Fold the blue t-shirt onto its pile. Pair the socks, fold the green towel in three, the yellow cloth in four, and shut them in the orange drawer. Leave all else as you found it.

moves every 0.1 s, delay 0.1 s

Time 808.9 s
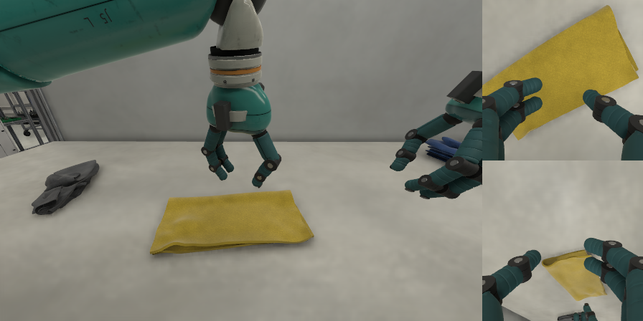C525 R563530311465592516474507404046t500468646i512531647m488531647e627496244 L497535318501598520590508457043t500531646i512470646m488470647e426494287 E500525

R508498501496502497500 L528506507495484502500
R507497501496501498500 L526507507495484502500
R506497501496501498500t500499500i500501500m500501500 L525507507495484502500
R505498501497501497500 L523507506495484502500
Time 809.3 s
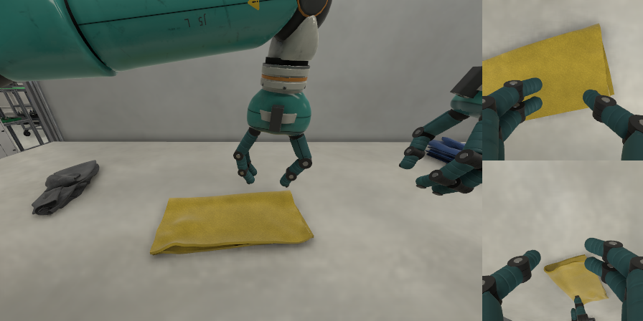C525 R567529311469594511472502404047t500467646i512532647m488532647e626494246 L509538321494599512597508479043t500531646i512470646m488470647e443490289 E500525

R504498501497501497500t500499500 L520506505496485502500
R503499501496501497500 L516507504496485502500
R501499501496501498500 L513508503496485502500
R500500500498501499500 L510509502497491501500
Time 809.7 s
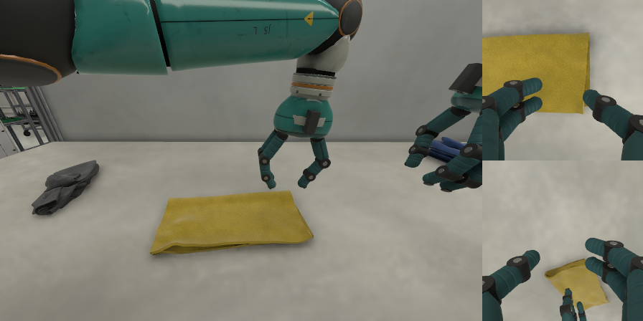C525 R569529311473596506471498404048t500467646i512532647m488532647e625492249 L518541323489599502599511503043t500531646i512470646m488470647e459488287 E500525

L508510501
L506512501501500500500
L505513501501500500500
L504514501
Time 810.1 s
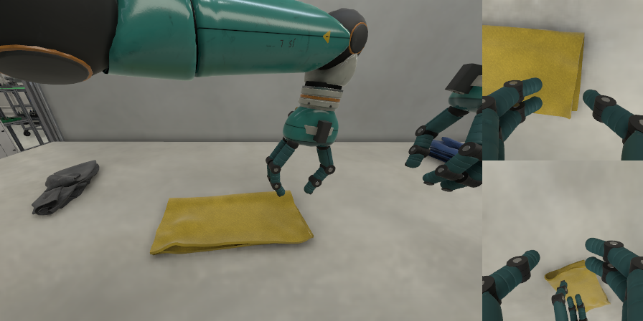C525 R569529311474596505470496405048t500466646i512532647m488532647e625492250 L522546324488599499599512511043t500531646i512470646m488470647e467488284 E500525

L503515501
L501509501
hold
L500500500
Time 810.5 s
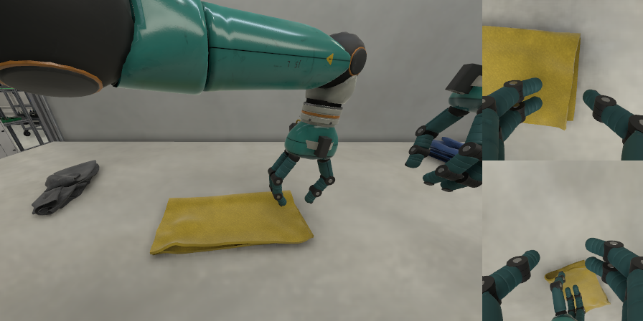C525 R569529311474596505470496405048t500466646i512532647m488532647e625492250 L523551325488599499599512511043t500531646i512470646m488470647e469490283 E500525

hold
Lt500501500i500499500
L499503500
L498507500m500499500
L498509499
